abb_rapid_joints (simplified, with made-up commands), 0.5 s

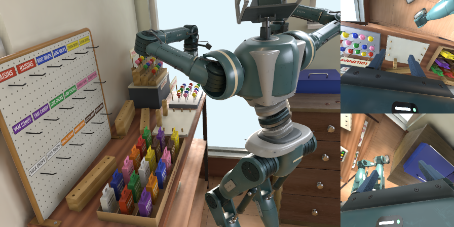R joints 33 105 -10 117 -68 104 -155, 296 -426 300, 0 0 -100, 0 -100 0, 110. L joints 113 29 -99 107 -70 87 -63, 401 75 243, 0 0 -100, -67 74 0, 62. Torso joints 377. Base. Camera -682 865 686, 77 -46 -44, -54 -84 -9
T_ROB_R: MoveAbsJ [32.6,104.8,-9.9,117.3,-67.5,104.4,-155.4], v10, fine, tool0;
T_ROB_R: g_MoveTo 110.0;
T_ROB_L: MoveAbsJ [113.4,29.0,-98.9,106.8,-69.6,86.6,-62.6], v10, fine, tool0;
T_ROB_L: g_MoveTo 62.4;
Set_torso [376.6];
Set_base [0.0,0.0,0.0];

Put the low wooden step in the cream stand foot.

T_ROB_R: MoveAbsJ [32.5,104.7,-9.7,117.3,-67.5,104.4,-155.3], v10, fine, tool0;
T_ROB_L: MoveAbsJ [111.2,35.9,-104.0,106.7,-74.0,84.0,-48.1], v150, fine, tool0;
